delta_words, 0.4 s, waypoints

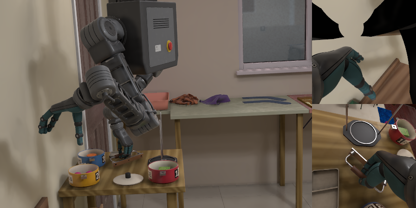R -200 626 2016, -28 91 31, 75 41 -52, 13, tips 16 33 124, 20 63 125, 4 60 126, -12 57 121. L -290 309 1212, -24 96 12, 87 27 -40, 96, tips 15 12 123, 21 -106 124, 4 -106 125, -12 -107 122. Base. Camera 671, -1 19 98, 100 6 0

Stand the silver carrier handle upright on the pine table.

R up 21 tipaway 13 tipleft 13 close 13t499513496i500491497m500495498r500499500 L right 0 B500500500
